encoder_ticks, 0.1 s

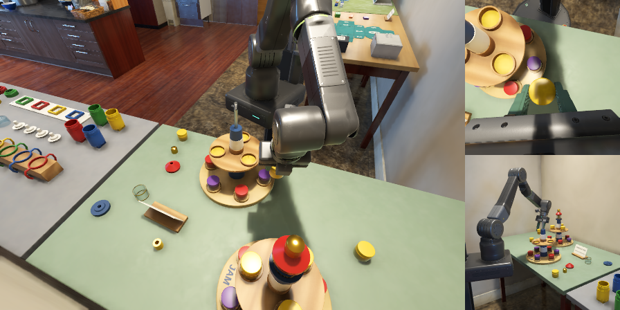R joints -46 50 70 4 84 8, 435 324 179, -34 -25 -91, -60 80 1, 40. Torso joints 458. Base. Camera 800 498 626, -51 -48 -72, -66 75 -3
1520,2621,2843,2097,3005,2139,40,458,0,0,2048

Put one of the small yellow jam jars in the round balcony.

1547,2564,2924,2043,2987,2039,29,458,0,0,2048
